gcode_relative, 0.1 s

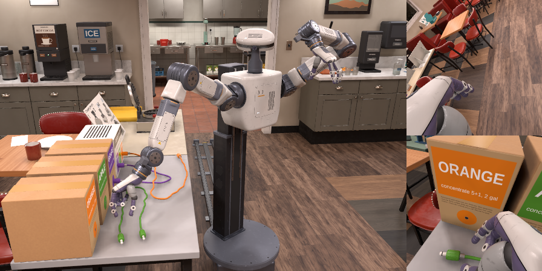R 228 -835 83, 42 -26 -87, -56 -83 -2, 22, tips 15 22 125, 15 73 125, 6 43 74, -10 40 66, -21 39 59. L 397 52 473, 0 0 -100, -100 0 0, 96, tips 15 12 123, 21 -106 124, 4 -106 125, -13 -107 122, -28 -104 102. Base. Camera 1227 -1285 739, -73 59 -33, 63 78 0

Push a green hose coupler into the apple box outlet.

T1 G91 G1 X3.7 Y-1.4 Z-10.9 A-0.2 B0.1 C1.2 S21.2
